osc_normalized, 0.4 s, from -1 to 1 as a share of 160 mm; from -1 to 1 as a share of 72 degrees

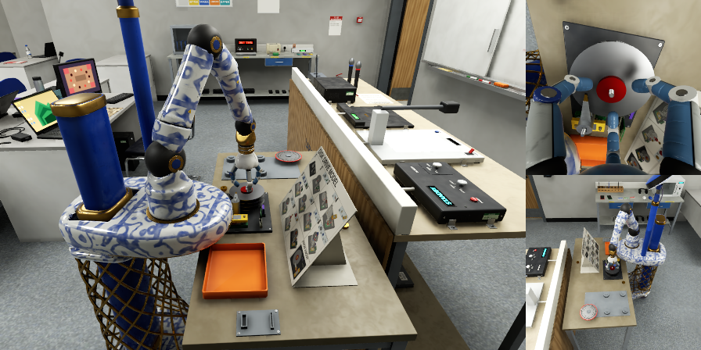R 232 293 895, 0 1 -100, 99 -16 0, 62, tips 0 -41 143, 33 18 140, -33 18 140. Base. Camera 452 -749 1512, -13 87 -47, 99 15 0

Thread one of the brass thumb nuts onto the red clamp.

[-0.002, -0.002, 0.161, 0.000, 0.000, 0.000, 0.12, 0.000, 0.017, -0.011, 0.000, 0.000, 0.000, 0.000, 0.000, 0.000, 0.000, 0.000, 0.000]
